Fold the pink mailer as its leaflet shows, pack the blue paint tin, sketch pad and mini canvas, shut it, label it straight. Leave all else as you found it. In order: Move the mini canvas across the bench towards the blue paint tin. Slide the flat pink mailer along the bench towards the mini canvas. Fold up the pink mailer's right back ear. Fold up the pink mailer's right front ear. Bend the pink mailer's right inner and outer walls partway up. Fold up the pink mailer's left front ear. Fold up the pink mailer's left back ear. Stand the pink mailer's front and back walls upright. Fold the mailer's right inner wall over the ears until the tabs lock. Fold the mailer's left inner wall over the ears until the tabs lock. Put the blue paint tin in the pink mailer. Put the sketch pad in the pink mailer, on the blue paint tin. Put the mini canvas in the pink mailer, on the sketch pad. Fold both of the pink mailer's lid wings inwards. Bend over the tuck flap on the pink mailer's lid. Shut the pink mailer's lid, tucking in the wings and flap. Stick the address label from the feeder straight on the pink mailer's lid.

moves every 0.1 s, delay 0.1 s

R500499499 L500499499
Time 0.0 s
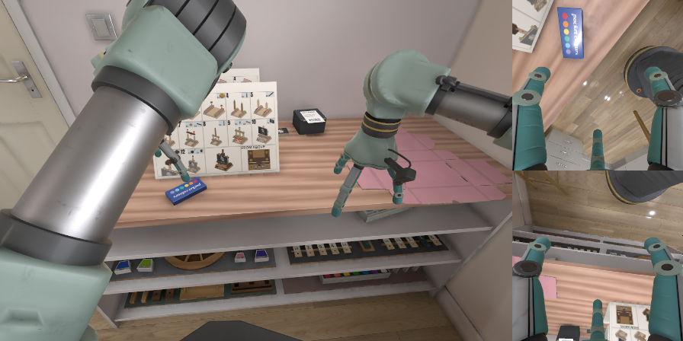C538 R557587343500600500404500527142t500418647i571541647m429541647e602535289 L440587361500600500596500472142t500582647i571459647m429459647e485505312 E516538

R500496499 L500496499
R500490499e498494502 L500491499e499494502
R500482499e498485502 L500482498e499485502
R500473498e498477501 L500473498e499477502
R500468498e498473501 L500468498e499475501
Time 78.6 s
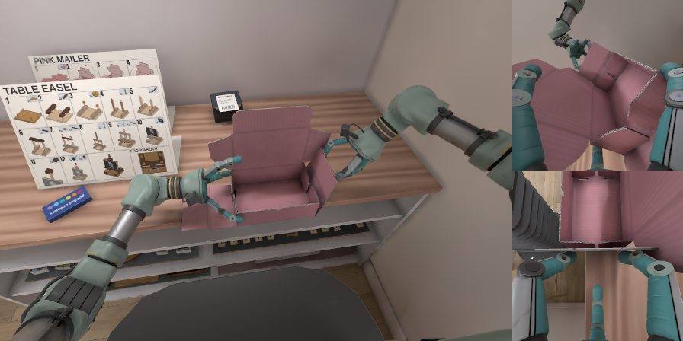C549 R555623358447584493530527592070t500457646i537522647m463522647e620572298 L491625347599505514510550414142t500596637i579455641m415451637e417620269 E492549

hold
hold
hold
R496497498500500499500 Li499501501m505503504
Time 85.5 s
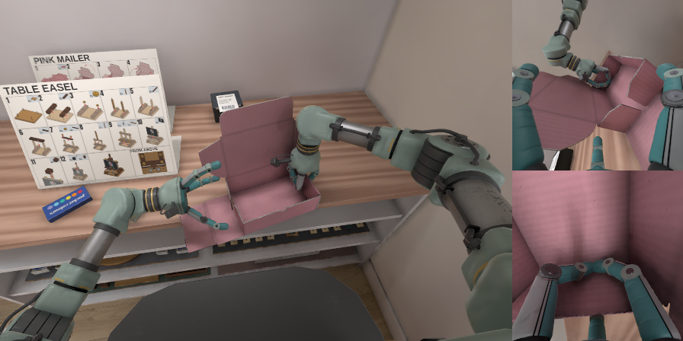C549 R537647365501600500529500596006t500486641i507496642m489504644e588576319 L479623340597506523518550415142t500594640i581453640m418453640e407622257 E492549

R500498500500502500500 L509480490499499501500t500487507i489507507m512507507
R500498501500504500500m528484476 L521469485497498502500i489507506
R500498502500506500500 L539474488493496504500t500490504i490506504m499499500
R500498503500506500500i472495478m528483476 L554486494490494506500t500494501i492504501
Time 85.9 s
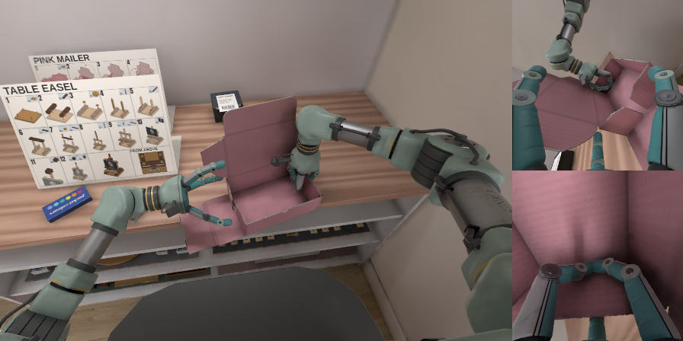C549 R537647366501600500530500595006t500487641i507495642m489504644e588576319 L482618338597507524518548414142t500583645i573458645m427458645e406622256 E492549

R499499503500506500500i473493479 L563495498488493507500t500496500i488506500e521501520
R494498503500506501500m530482475 L570498498487494506500t500496500i489506500m502504502e531503525
R491498502500506502500t500512493m532483474 L573500497486495505500t500495500i489506500m493501496e541505529
R490498501500505502500 L570501497486497503500t500490500i489506500m500505502e546505529
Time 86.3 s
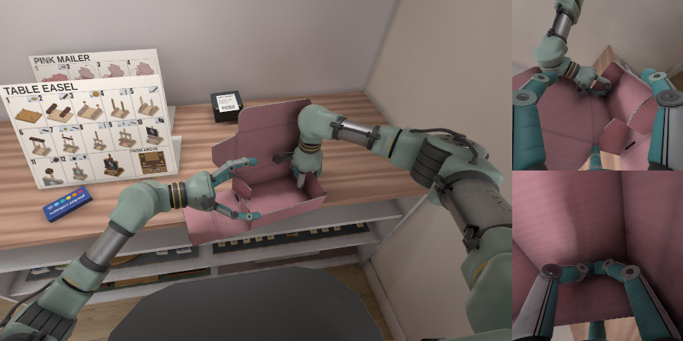C549 R540648368502600500538499593005t500489640i505497641m487506645e588576319 L500615338592520534524540411142t500577647i560465646m405440627e409621260 E492549

R487499499m533481473 L553501495i489507500
L535502494493506496500t500494500i489506500
R498500498500499500500i479488480m535475470 L490503503501501498500i489506500
Ri486489484 Li490506500
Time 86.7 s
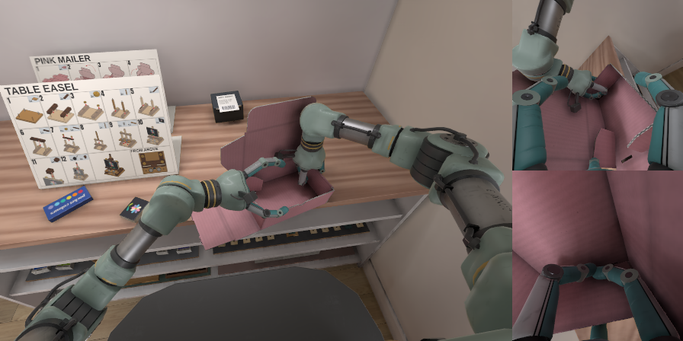C549 R541647370504600501543498590009t500491639i495500638m484515648e588575320 L513613337586531541530535411142t500567647i547473646m398433616e418623267 E492549

Rt500508495i496495496 Li496503500
Rm533476471 Lt500507500i496503500
Lt500507501i497502500m506505507
Rt500505497i500502501m528480478 Lt500497502i487507497m514510512
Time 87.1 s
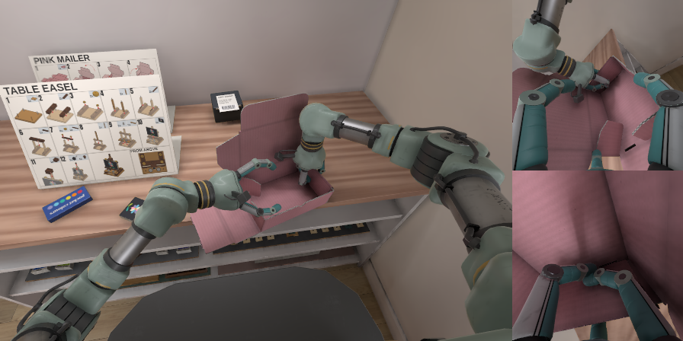C549 R542647369505600501542497591012t500490640i489492630m486512646e588575319 L508614339584531545533536413135t500567647i539477646m402442626e416623264 E492549

R496500497t500499501i506506507m521484486 L506500498t500480503i475514492m526517520
Rt500493503i512509511m514488492 Lt500466500i464520483m540525524
Rt500487505i518513514m506493497 Lt500471498i472516486m542526523
R492500497499499503500t500487505i519513515m504494498 L509501498t500481496i485509492m543527520
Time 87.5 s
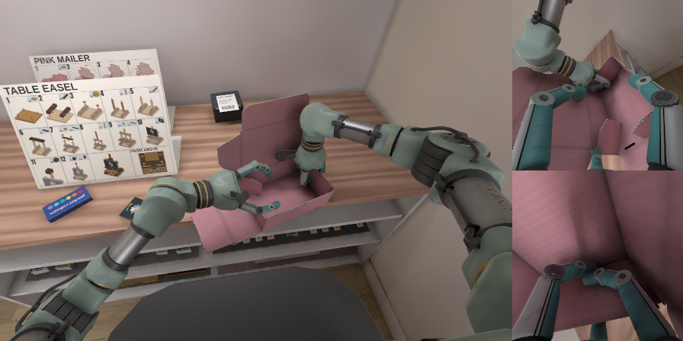C549 R543647370505600501542497591013t500489641i489492631m486512647e588575319 L508614339584531545533536413106t500553650i517490640m405443629e415623264 E492549

R484501495499499504500i515510510 L525503494495511493500t500490496i498501501m543528516
R476502492498499506500t500506498i497499498m521482489 L541506491492517489500t500492497i503498505m544530514
R475503492498498506500t500517492i484491486m536472476 L544506491492518488500t500493497i503498504m545533515
Rt500523487i478487478m548462464 L537506492t500483492i501500501m559544516
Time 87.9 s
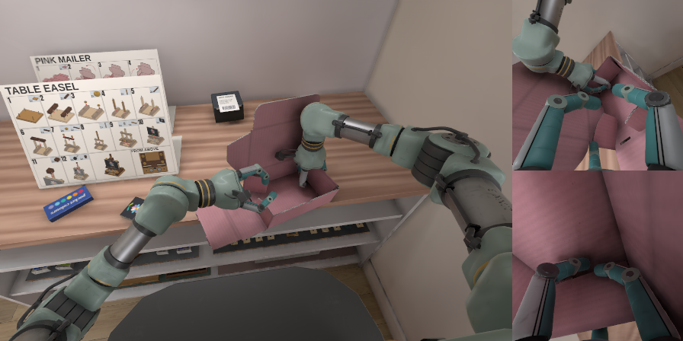C549 R542647370504600501542497591024t500479645i502501642m473526650e589575320 L510614340585531542531534412077t500532645i504498634m416441633e416622267 E492549

Rt500516490i484491484 Lt500485493i499501499m562547522
R476504492t500511493i493493492 Lt500490496m563548525
Rt500504498i502499503 Lt500499500
Ri504500505
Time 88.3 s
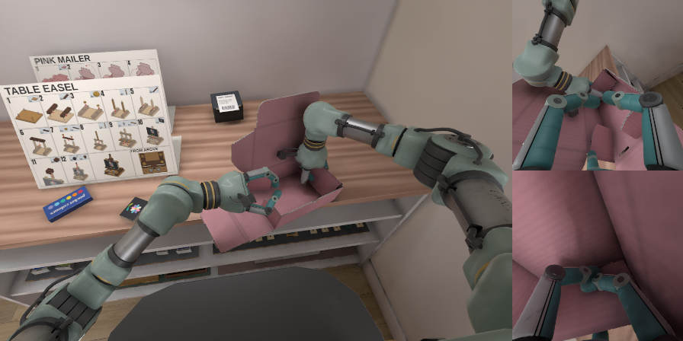C549 R543647370501600501541499591026t500496636i482492624m472527649e589575319 L514611334590527536526534410075t500516638i504498635m407433624e416622267 E492549

Lt500502501
Rt500502498
Ri502500502
hold
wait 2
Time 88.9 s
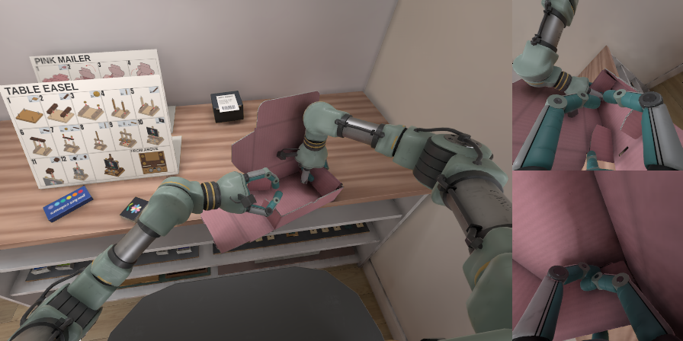C549 R543647370502600501541499591025t500496637i483492626m472527649e589575319 L515612334590527535526534409076t500518639i504498635m407432624e416622267 E492549

hold
hold
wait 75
Rm543468474 L510516511m557542527
Ri501500501m521484494 L502517510t500512506i512493508m552538527
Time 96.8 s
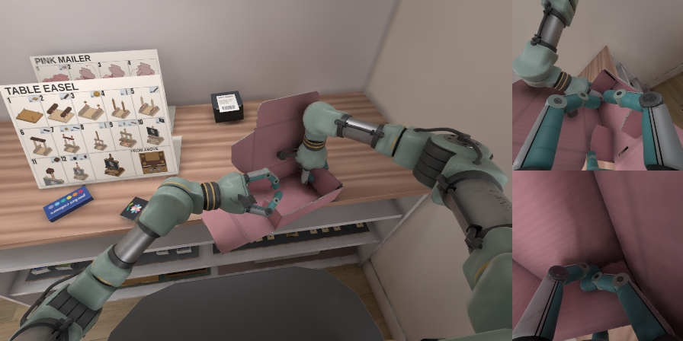C549 R543647370502600501540499591025t500496637i483492626m472527649e589575320 L515612334590527535526534409076t500518639i504498635m407432624e416622267 E492549

Rt500499500i501500500m500500501 L494518509t500542511i544475515m532530525
Rt500498500i502501501m499500500 L487520511t500566503i567461508m518522518
R482504492499497501500t500496500i503502501m502498500 L481519509t500559495i559466499m514518515
R490503492499492500500t500496500i505503502m505495500 L477513503497506497500t500536491i542476490m519517516e489497495
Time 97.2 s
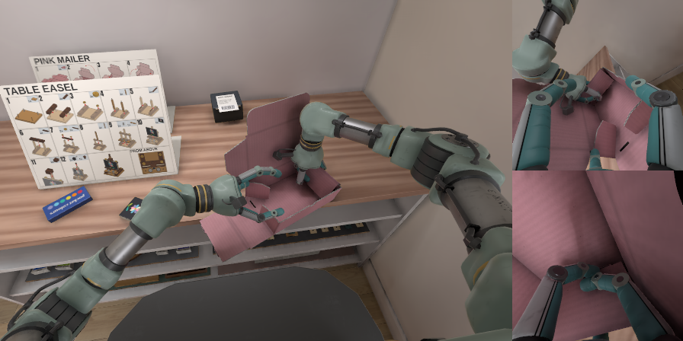C549 R538646369499600500540500592035t500495637i483492625m461536649e588575320 L510614334590526534526529408142t500568649i551471650m405441628e412621265 E492549

R496503491499488500500t500486505i522513513m505493499 L475506495t500515494m520517515e485497491
R500502491499487500500t500483508i533518518m507490498 L473501488t500505498m519515512e481496488
R502501492499487500500t500485507i540522519m506483497 L470499488t500503498m516512509e478495486
R503500493499488500500t500490505i541523513m507482497 L470499489t500503499
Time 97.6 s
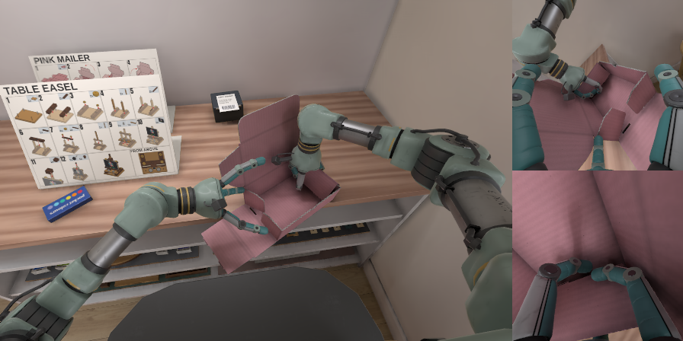C549 R538647366500600500527500596033t500480643i504501637m464534647e588576319 L500617332592526531523527407142t500592641i580454641m422457641e406620261 E492549

R503499495499492500500i535521507m505483497 L479499492t500500499m500499500
R502499497t500498500i525517502m503487497 Lm493493497
Rt500504500i505504500m502494499 L498499498m491492496
Rt500514496i479488495m512495497 Lm493495496
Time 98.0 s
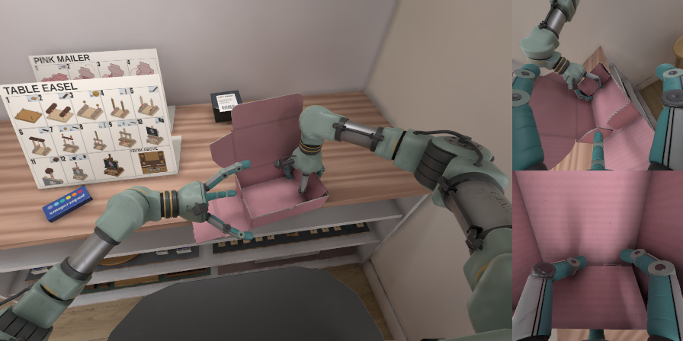C549 R539647365500600499518501598059t500473646i542524647m467516645e590576318 L494617330593525529522527406142t500593640i580454640m424457643e400618256 E492549

Rt500523491i462479487m524490492
Rt500530484i455474477m535482483
Rt500523487i472484485m527483487
Rt500517492i489495496m519484492 L499499499
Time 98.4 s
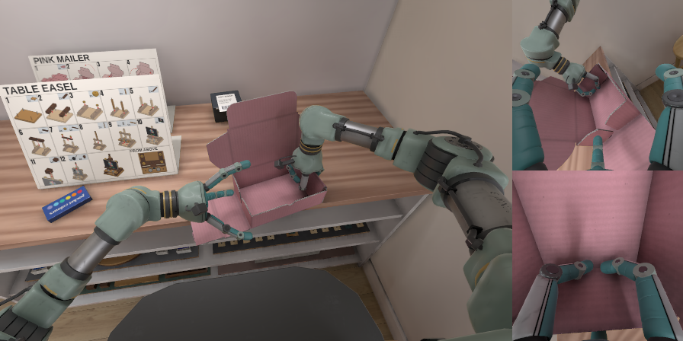C549 R539647365500600499518501598022t500485643i511503638m477519643e590576318 L494617330593525528522527406142t500593640i580454640m420454640e400618256 E492549

Rt500508497i501505503m509487497
Rt500503500i505510505m503489499
Rt500501500i506511505m500490500
Rt500499500i506511504m498492500 L500499499
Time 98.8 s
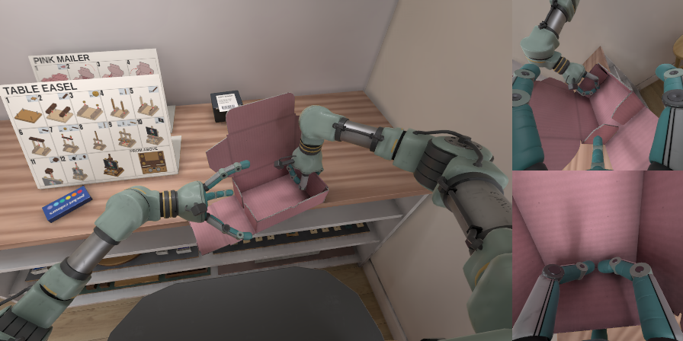C549 R539647365500600499518501598023t500486644i513504641m476520645e590576318 L493617330593525528522527406142t500593640i580454640m419454640e400618256 E492549

Rt500499500i506509503m498495500
Rt500498501i506507503m499497500
R503499499500498500500t500506497i497498499m509494497 L500499499
R507499500501494500500t500517491i484489491m522487490
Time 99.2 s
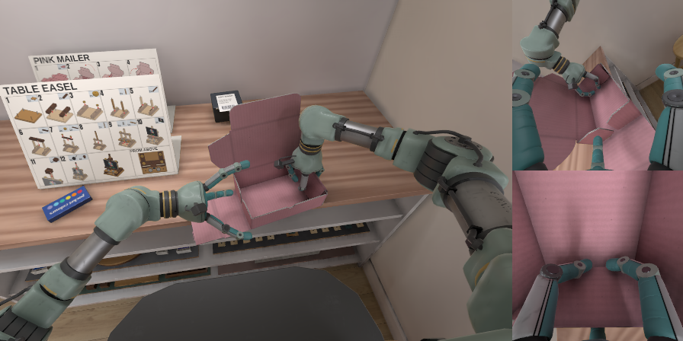C549 R538647365500600499518501598034t500482646i519513644m471517646e590576318 L493617330593525528522527406142t500593640i580454640m419454640e400618256 E492549

R509498501501492500500t500526484i472483481m534481481
R508498501
Rt500522487i480490486m528480483
R503498500i482494489m524478484
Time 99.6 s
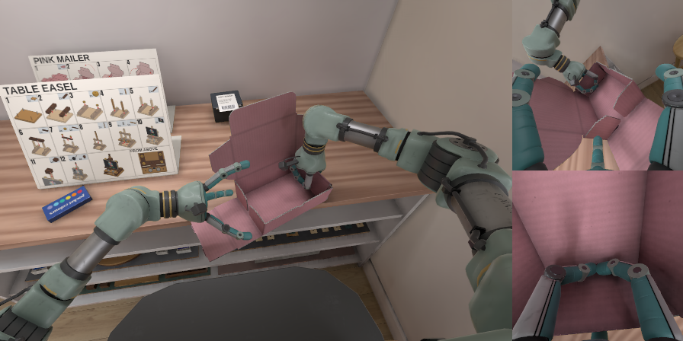C549 R541647366500600500510500599013t500491642i508500638m483518642e591576317 L493617330593525528522527406142t500593640i580454640m419454640e400618256 E492549

R501497500i482496489m521476485
R501496500t500520487i481498488m518474486
R500496499501501500500t500521486m517474486
R500496498500502500500m517473486
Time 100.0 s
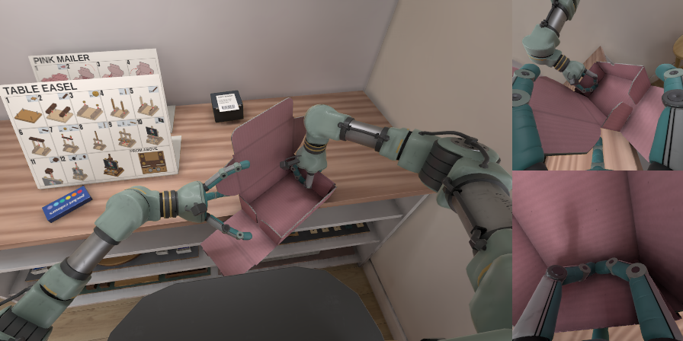C549 R542646366500600500511500599012t500491643i509499639m485519642e592576317 L493617330593525528522527406142t500593640i580454640m419454640e400618256 E492549

R500497498500504500500
R500498499500505501500
R500498498500506501500i480499488m518472485
R500498498500507500500
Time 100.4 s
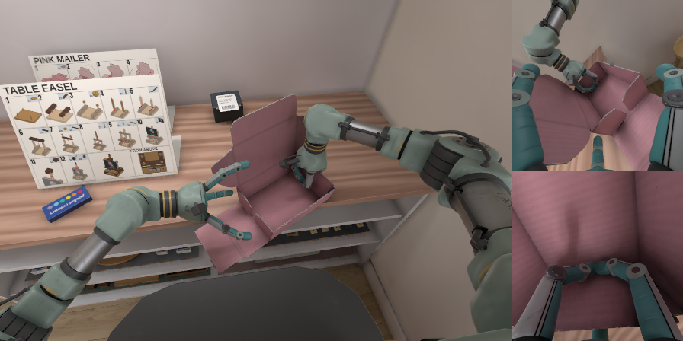C549 R542646366500600500515500599012t500491643i508500639m484518642e592575317 L493617330593525528522527406142t500593640i580454640m419454640e400618256 E492549

R500498498500507500500
R499498498500507500500
R499499498500506500500
R500500498500505500500t501521486m520473483
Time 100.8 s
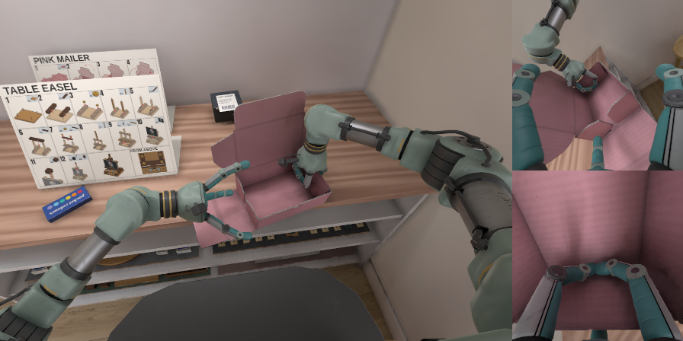C549 R542646366500600500524500597011t500491643i507500639m482516643e592575317 L493617330593525528522527406142t500593640i580454640m419454640e400618256 E492549

R500500498500504500500
hold
hold
hold
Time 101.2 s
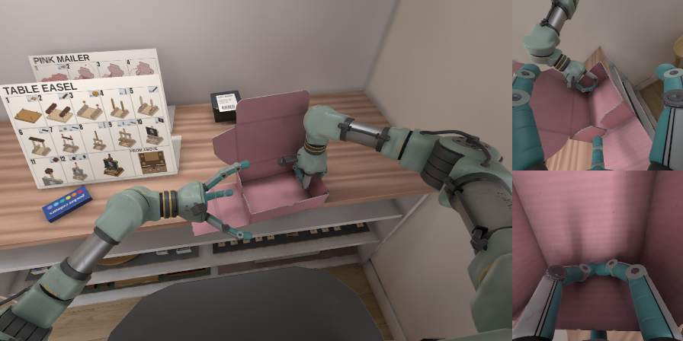C549 R542647365500600500528500596011t500491643i507501639m480515643e592575317 L493617330593525528522527406142t500593640i580454640m419454640e400618256 E492549

Rt501521486i482499488m522474482 L496505511506500497500t500509494i508495494m493495494
L493512523513501495500t500516487i515491488m485491488
L491517532518501493500m486492489
L492516532518501493500
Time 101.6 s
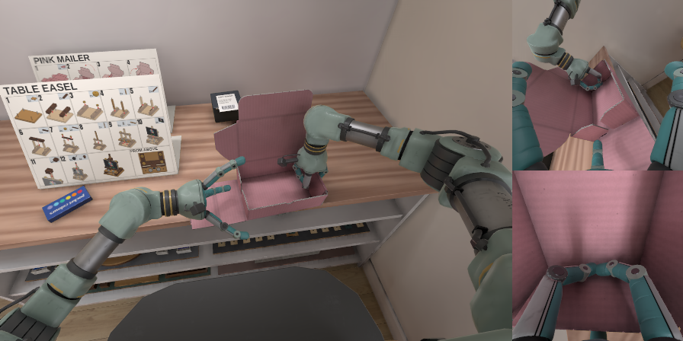C549 R542647365500600500528500596011t500492643i506502639m479515643e592575317 L492620335594518530522535409142t500604632i590448634m410448633e402620256 E492549

Rt500519487i485493487m528481482 L496513528515500494500i504498497
L502510523512500496500
L511506516507500498500
L517501510
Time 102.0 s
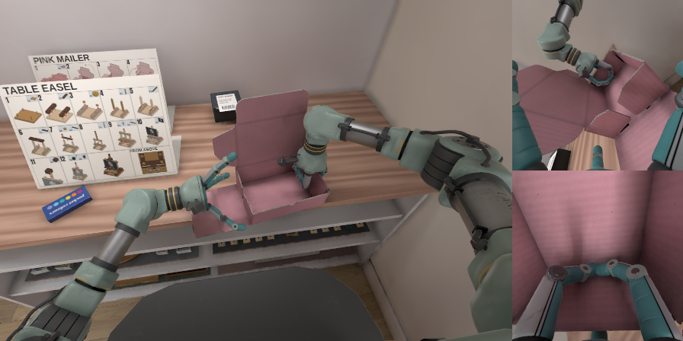C549 R542647365500600500528500596011t500492642i507500639m482517643e592575317 L491624345595506531524549416142t500608628i596445629m406446630e413625259 E492549

Ri482495487m521477485 L521499506
Rt500520487i481497487m518475486 L520498505
L514499504
Rm517474486
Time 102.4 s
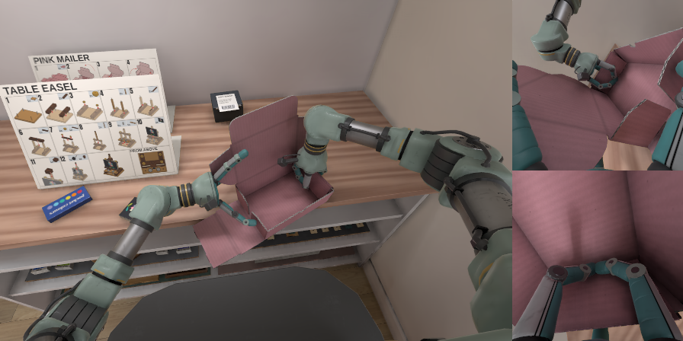C549 R542647365500600500528500596011t500492643i508499639m486519642e592575317 L498625348595505531524550417142t500608628i596445628m406446630e419625262 E492549

hold
Rt501520486i480498487m516473486 L500498498
hold
Lt500495505i495502503m504502503
